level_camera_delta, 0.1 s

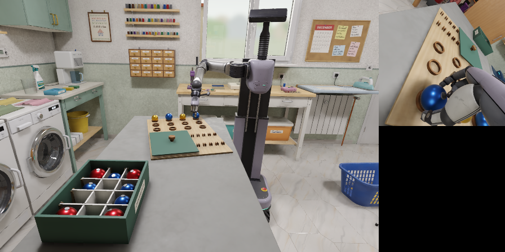R 51 392 1324, 0 100 0, -15 0 -99, 34, tips 13 7 105, 13 71 106, 5 36 62, -8 34 55. Base. Camera 1315, 1 34 94, 100 -2 0

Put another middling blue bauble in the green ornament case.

R500500500500500500494t500505500i500497500m500500500r500500500 B500500500
